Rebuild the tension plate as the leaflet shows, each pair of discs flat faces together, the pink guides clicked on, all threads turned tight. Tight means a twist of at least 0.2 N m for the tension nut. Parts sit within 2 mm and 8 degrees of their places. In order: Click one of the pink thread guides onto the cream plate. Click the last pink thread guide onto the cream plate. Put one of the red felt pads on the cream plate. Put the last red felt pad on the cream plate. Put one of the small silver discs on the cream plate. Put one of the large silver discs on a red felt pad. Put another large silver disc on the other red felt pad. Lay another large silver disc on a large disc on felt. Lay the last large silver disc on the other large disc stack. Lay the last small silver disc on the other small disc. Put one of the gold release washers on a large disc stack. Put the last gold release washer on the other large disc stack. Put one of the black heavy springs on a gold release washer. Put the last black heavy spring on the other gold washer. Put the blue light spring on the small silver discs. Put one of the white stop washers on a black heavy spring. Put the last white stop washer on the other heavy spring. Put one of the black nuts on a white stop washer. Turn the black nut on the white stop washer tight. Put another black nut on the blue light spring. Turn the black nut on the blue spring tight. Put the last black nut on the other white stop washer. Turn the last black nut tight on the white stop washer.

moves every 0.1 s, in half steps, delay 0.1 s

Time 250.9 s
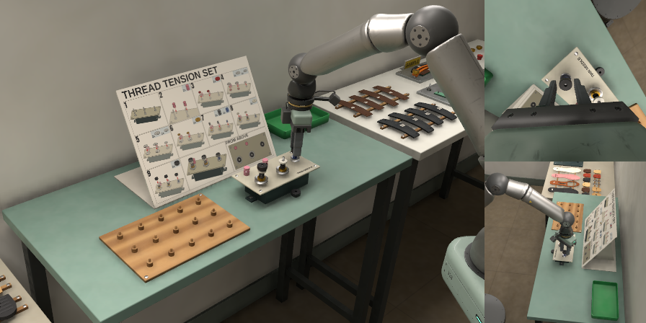C530 R541688590500600500527500404034e596584533

R500500500500392500500
R500500500500392500500
R500500500500396500500
R500500500500412500500
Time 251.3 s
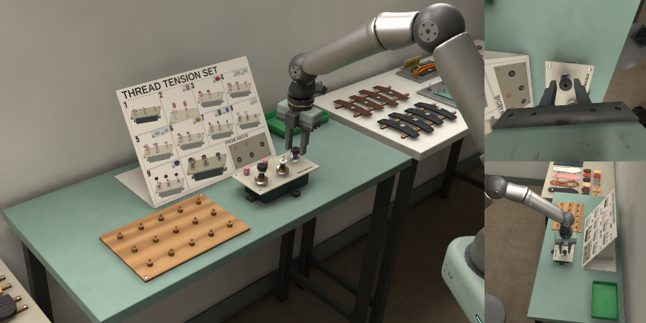C530 R541687590500600500589500454034e600585537

R500500500500432500484
R500500500500462500500
hold
hold
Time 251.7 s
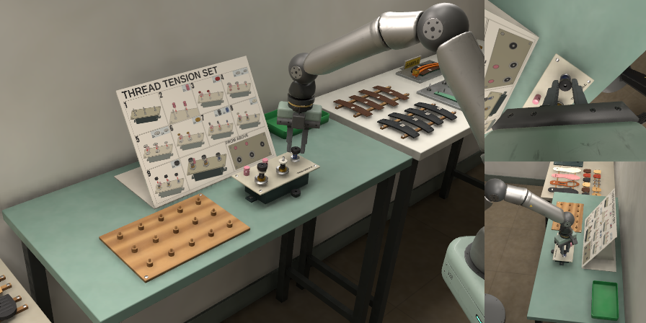C530 R541687590500600500599500484025e602585539

R500500500500504500500
R500500500500526502500
R500500500500556502500
R500500500500582500500
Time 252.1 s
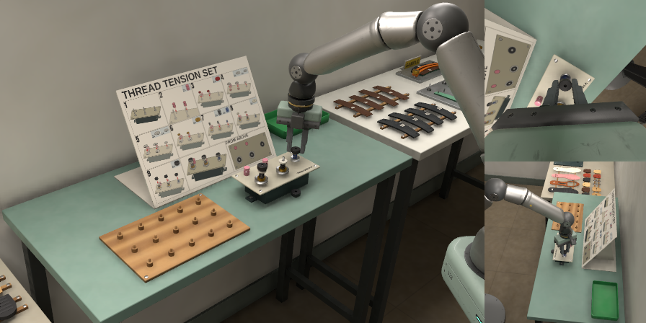C530 R541687590500600500593500464025e601585538

R498500500500600500500
R498500500500606500500
R498500500500606500500
R498500500500608500500
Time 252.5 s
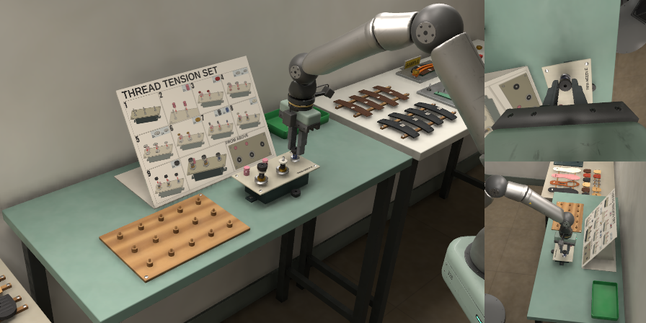C530 R541687590500600500540500409025e596584533

R498500500500608500500
R498500500500608500500
R498500500500608500500
R498500500500608500500
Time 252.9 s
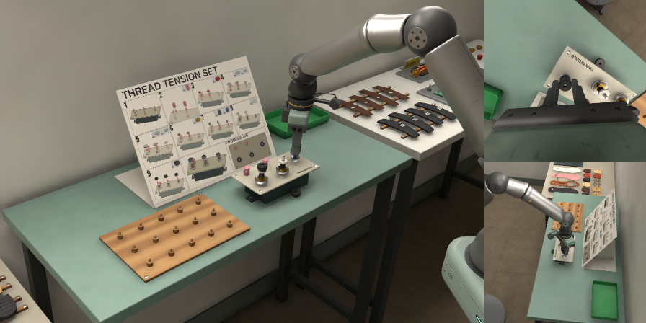C530 R541688589500600500460500408025e591585529

R498500502500608502500
R498500502500608502500
R498500502500608500500
R498500502500606500500
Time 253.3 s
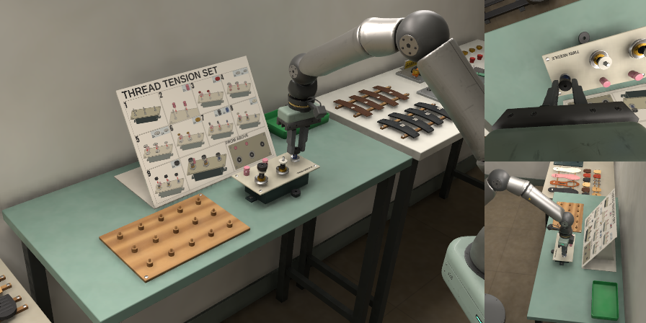C530 R541688589500600500405500467025e586586524

R498500502500606500500
R498500502500608500500
R500500502500608500500
R500500502500608500500
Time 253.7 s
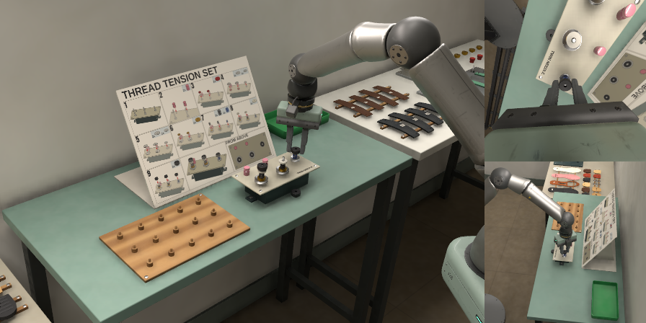C530 R541688589500600500407500537025e582587521

R500500502500608500500
R500500502500608500500
R500500502500608500500
R500500502500608498500
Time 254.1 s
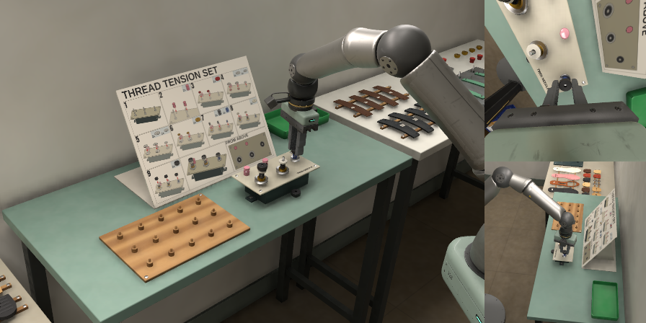C530 R541688590499600500474500597025e576591515

R500500502500606498500
R500500502500590500500
R500500500500568500500
R500500500500538500500
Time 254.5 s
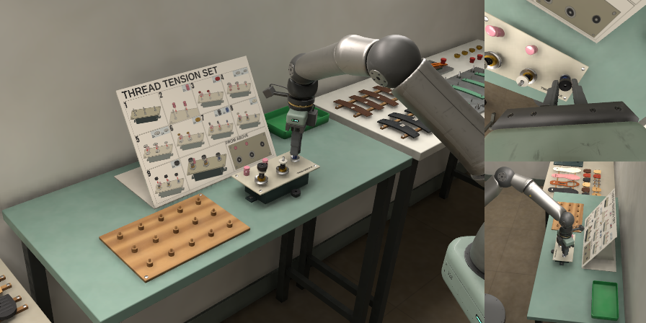C530 R541688590499600500541500591025e571595512

hold
R500500500500502500500
hold
hold
R500500500500472500510
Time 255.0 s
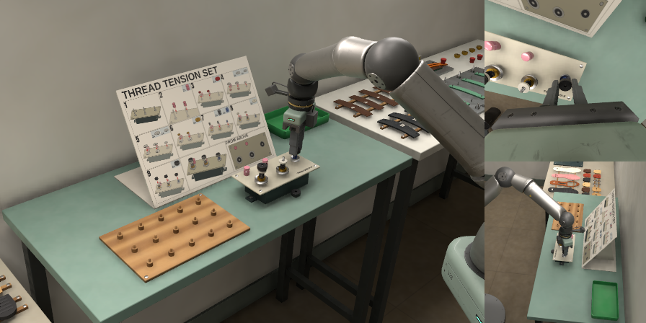C530 R541688590499600500546500589025e571595511

R500500500500442500509e507494507
R500500500500418500500
R500502500502400500500
R502500502502394500500
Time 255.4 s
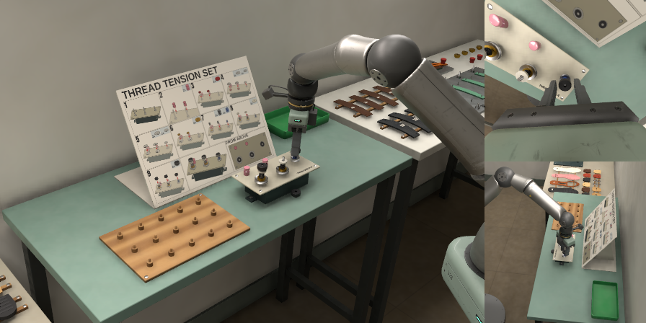C530 R541688590500600500509500600034e573593513

R500500500500394500500
R500500500500394500500
R500498500500392500500
R500500500500392500500
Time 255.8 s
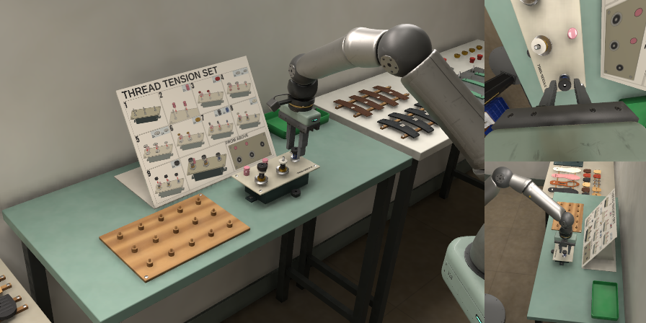C530 R541688590499600500434499575034e578589517

R500500500500394500500
R500500500500394500500
R500500500500394500500
R500500500502392500500
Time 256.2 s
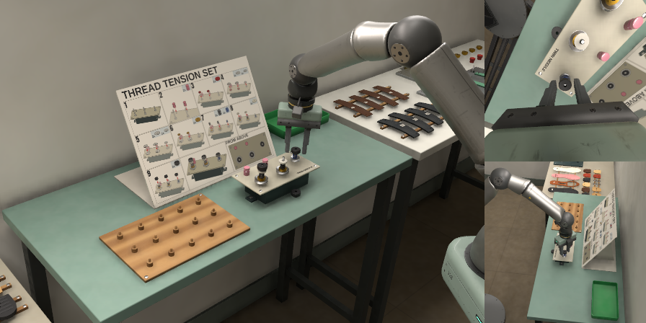C530 R541688590499600500400499492034e585586523

R500500500502392500500
R500500500500394500500
R500500500500394500500
R500500500500392500500
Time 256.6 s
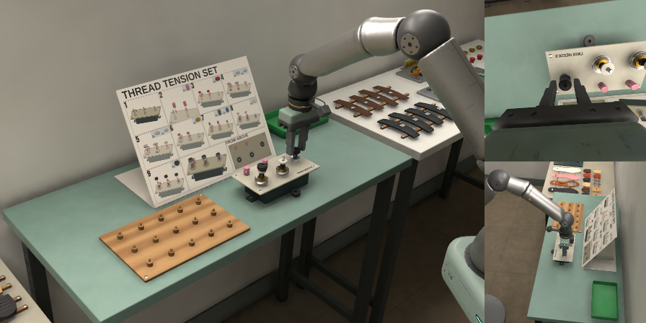C530 R541688590499600500438500422034e590585528

R500500500500392498500
R500500500500394498500
R500500498500394500500
R500500500500394502500
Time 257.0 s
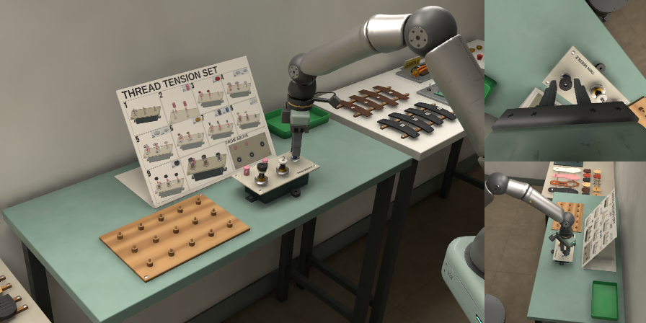C530 R541688590500600500515500401034e595585532

R500500500500394500500
R500500500500392500500
R500500500500396500500
R500500500500412500500
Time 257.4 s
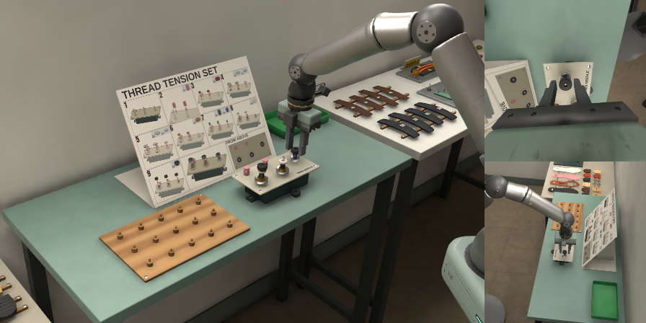C530 R541688590500600500582500443034e600585537

R500500500500432500484
R500500500500462500500
hold
hold
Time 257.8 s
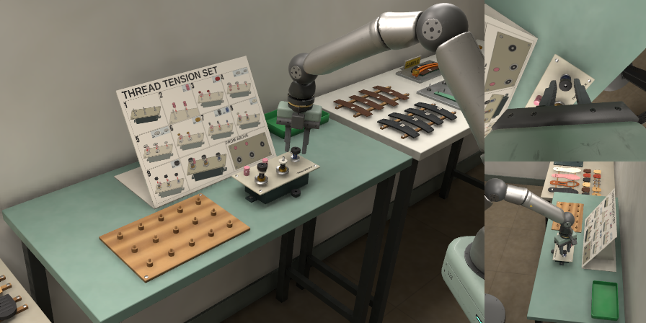C530 R541688590500600500598500482034e602585539

R500500500500500500500
hold
R500500500500504502500
R500500500500528502500
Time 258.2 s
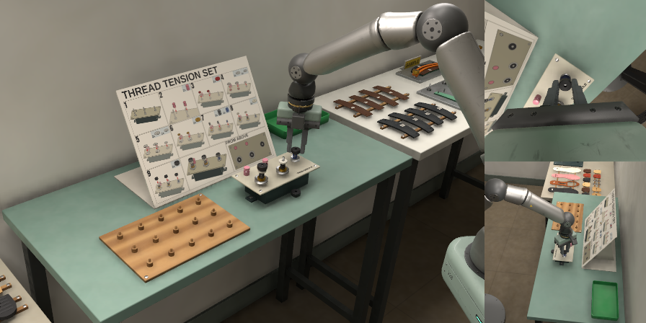C530 R541688590500600500598500481024e602585539

R500500500500556500500
R500500500500580500500
R500500500500598500500
R498500500500606500500
